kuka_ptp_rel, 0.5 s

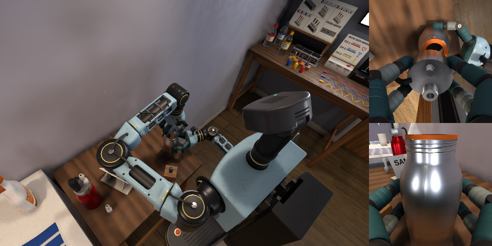R joints -15 -6 -6 112 -106 66 -170, 415 24 93, 37 93 -8, 93 -37 0, 66, tips 19 -41 130, 19 42 131, -19 43 131, -19 -42 131. L joints 92 25 -79 106 95 -101 162, 404 35 224, 1 0 -100, -17 -99 -1, 41, tips 19 28 130, 19 -29 131, -19 -30 131, -19 29 131. Torso joints 741. Base. Camera 1 401 951, 43 -46 -77, -63 -77 11

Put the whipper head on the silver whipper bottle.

R: GRIP(51.7)
L: PTP_REL {A1 0.06, A2 0.06, A3 -0.20, A4 0.11, A5 0.27, A6 0.31, A7 -0.17}
L: GRIP(26.4)
